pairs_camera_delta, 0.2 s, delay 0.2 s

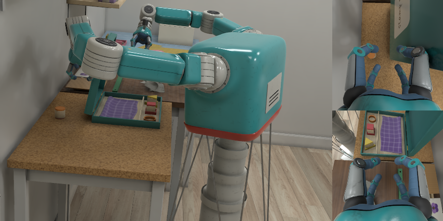R -117 -241 2017, -16 89 -44, -80 15 59, 46, tips 0 -30 123, 29 0 123, 0 30 123, -30 0 123. L -288 -134 1640, -8 58 81, 74 -51 43, 54, tips 0 34 123, 34 0 123, 0 -34 123, -34 0 123. Base. Camera 634, 10 -94 -33

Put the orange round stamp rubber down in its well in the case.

R: position x=+0 y=+0 z=+0 thumb thumb_x=+0 thumb_y=+0 thumb_z=+0 index index_x=+0 index_y=+0 index_z=-1 middle middle_x=+0 middle_y=+0 middle_z=+0 ring ring_x=-1 ring_y=+0 ring_z=+0 | L: position x=-32 y=+12 z=+5 rotation rx=-1.6 ry=-0.1 rz=+0.1 grip=-1 thumb thumb_x=+0 thumb_y=+0 thumb_z=+0 index index_x=+0 index_y=+0 index_z=+0 middle middle_x=+0 middle_y=+0 middle_z=+0 ring ring_x=+0 ring_y=+0 ring_z=+0 | base forward=+0 left=+0 turn_left=+0.0
